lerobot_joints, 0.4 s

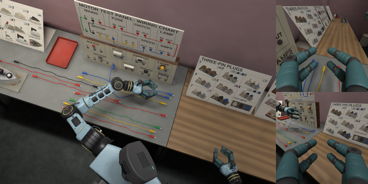R joints -20 49 31 118 114 -63 35, 448 -285 211, 55 78 -29, 82 -58 0, 22, tips 18 -19 131, 19 19 131, -19 20 131, -19 -19 131. L joints 7 55 -8 110 108 -44 38, 527 197 176, 54 -79 -29, -82 -57 0, 23, tips 19 20 131, 19 -19 131, -19 -19 131, -19 19 131. Torso joints 662. Base. Camera -62 -97 1682, 32 22 -92, 61 -79 2
{"right_j1.pos": -20.0, "right_j2.pos": 48.9, "right_j3.pos": 30.9, "right_j4.pos": 118.3, "right_j5.pos": 113.8, "right_j6.pos": -62.8, "right_j7.pos": 35.1, "right_grip.pos": 20, "right_thumb_x.pos": 18.5, "right_thumb_y.pos": -19.1, "right_thumb_z.pos": 131.2, "right_index_x.pos": 18.6, "right_index_y.pos": 19.3, "right_index_z.pos": 131.1, "right_middle_x.pos": -18.6, "right_middle_y.pos": 19.5, "right_middle_z.pos": 131.1, "right_ring_x.pos": -18.6, "right_ring_y.pos": -18.9, "right_ring_z.pos": 130.7, "left_j1.pos": 7.1, "left_j2.pos": 55.5, "left_j3.pos": -8.4, "left_j4.pos": 110.1, "left_j5.pos": 107.9, "left_j6.pos": -43.8, "left_j7.pos": 37.9, "left_grip.pos": 20, "left_thumb_x.pos": 18.6, "left_thumb_y.pos": 19.6, "left_thumb_z.pos": 131.0, "left_index_x.pos": 18.6, "left_index_y.pos": -19.4, "left_index_z.pos": 131.0, "left_middle_x.pos": -18.6, "left_middle_y.pos": -19.5, "left_middle_z.pos": 131.0, "left_ring_x.pos": -18.6, "left_ring_y.pos": 19.4, "left_ring_z.pos": 131.0, "t1.pos": 661.6, "forward.pos": 0.0, "left.pos": 0.0, "turn_left.pos": 0.0}

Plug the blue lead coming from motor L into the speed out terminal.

{"right_j1.pos": -20.1, "right_j2.pos": 48.8, "right_j3.pos": 31.0, "right_j4.pos": 118.3, "right_j5.pos": 113.8, "right_j6.pos": -62.9, "right_j7.pos": 35.0, "right_grip.pos": 20, "right_thumb_x.pos": 18.5, "right_thumb_y.pos": -19.2, "right_thumb_z.pos": 131.3, "right_index_x.pos": 18.6, "right_index_y.pos": 19.4, "right_index_z.pos": 131.1, "right_middle_x.pos": -18.6, "right_middle_y.pos": 19.9, "right_middle_z.pos": 131.2, "right_ring_x.pos": -18.6, "right_ring_y.pos": -19.3, "right_ring_z.pos": 130.8, "left_j1.pos": 32.7, "left_j2.pos": 37.1, "left_j3.pos": -27.6, "left_j4.pos": 79.6, "left_j5.pos": 99.6, "left_j6.pos": -53.8, "left_j7.pos": 27.6, "left_grip.pos": 20, "left_thumb_x.pos": 18.6, "left_thumb_y.pos": 19.7, "left_thumb_z.pos": 131.1, "left_index_x.pos": 18.6, "left_index_y.pos": -20.0, "left_index_z.pos": 130.9, "left_middle_x.pos": -18.6, "left_middle_y.pos": -20.0, "left_middle_z.pos": 130.9, "left_ring_x.pos": -18.6, "left_ring_y.pos": 19.1, "left_ring_z.pos": 130.9, "t1.pos": 661.7, "forward.pos": 0.0, "left.pos": 0.0, "turn_left.pos": 0.0}
